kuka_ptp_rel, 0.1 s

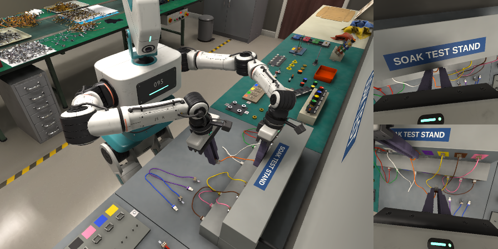R joints 116 30 -102 97 111 -71 57, 482 -50 169, 14 27 -95, 15 -96 -25, 11. L joints 102 16 -97 56 109 -88 46, 588 91 127, 0 -17 -99, 12 -98 17, 19. Torso joints 271. Base. Camera 806 -544 820, -52 56 -65, 72 69 2

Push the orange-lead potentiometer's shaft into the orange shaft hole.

R: PTP_REL {A1 0.21, A2 0.13, A3 0.04, A4 0.41, A5 -0.04, A6 0.02, A7 0.29}
R: GRIP(0.0)
L: PTP_REL {A1 -0.03, A2 0.67, A3 0.40, A4 1.48, A5 0.69, A6 -0.82, A7 1.27}
L: GRIP(9.8)
SET_base({forward 0.4, left 0.0, turn_left -0.03})
